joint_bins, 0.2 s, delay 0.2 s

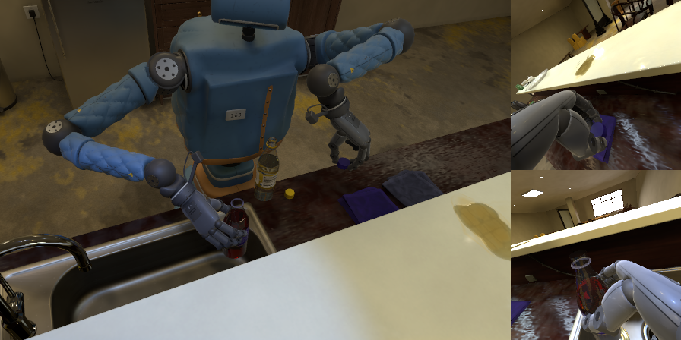R joints 55 71 -49 123 65 -36 80, 540 -207 157, 11 78 -61, 99 -15 0, 50, tips 17 13 124, 26 79 125, 6 81 124, -15 77 121. L joints 134 14 -104 95 92 -102 119, 535 81 280, 0 0 -100, -70 -71 0, 21, tips 17 -27 123, 25 -65 125, 6 -64 124, -14 -43 56. Torso joints 273. Camera 1040 -462 923, -61 35 -71, 41 91 10

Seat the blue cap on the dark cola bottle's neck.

127 92 126 137 74 81 170 94 128 128 128 128 128 128 128 128 128 128 128 128 128 127 128 127 128 128 128 17 128 128 128 128 128 128 128 128 128 128 128 128 128
